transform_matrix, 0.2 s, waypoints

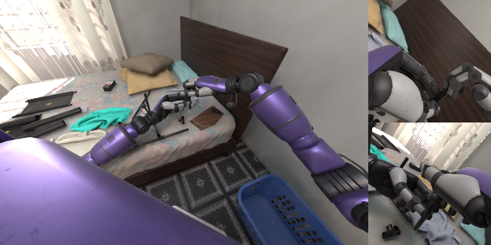R 829 227 193, 10 39 -91, 23 88 41, 0, tips 112 167 140, 43 143 186, 7 148 195, -23 138 185, -55 120 159. L 837 285 185, 50 -86 6, -86 -50 3, 10, tips 26 -65 217, 42 -101 220, 11 -101 219, -17 -72 101, -38 -72 91. Camera 218 32 671, 63 29 -72, 41 -91 -1
right matrix: -0.967 0.233 0.100 0.829 0.254 0.884 0.393 0.227 0.003 0.406 -0.914 0.193; gripper: 0.000; thumb: 0.112 0.167 0.140; index: 0.043 0.143 0.186; middle: 0.007 0.148 0.195; ring: -0.023 0.138 0.185; little: -0.055 0.120 0.159
left matrix: 0.000 -0.865 0.502 0.837 0.066 -0.501 -0.863 0.285 0.998 0.033 0.057 0.185; gripper: 0.010; thumb: 0.026 -0.065 0.217; index: 0.042 -0.101 0.220; middle: 0.011 -0.101 0.219; ring: -0.017 -0.072 0.101; little: -0.038 -0.072 0.091

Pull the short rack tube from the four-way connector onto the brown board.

right matrix: -0.967 0.235 0.100 0.829 0.256 0.883 0.393 0.227 0.004 0.406 -0.914 0.192; gripper: 0.029; thumb: 0.120 0.158 0.147; index: 0.054 0.232 0.183; middle: 0.009 0.225 0.205; ring: -0.030 0.199 0.197; little: -0.064 0.153 0.171
left matrix: 0.002 -0.866 0.500 0.836 0.067 -0.499 -0.864 0.284 0.998 0.035 0.056 0.181; gripper: 0.000; thumb: 0.029 -0.089 0.209; index: 0.039 -0.087 0.215; middle: 0.010 -0.089 0.214; ring: -0.017 -0.073 0.099; little: -0.038 -0.073 0.089
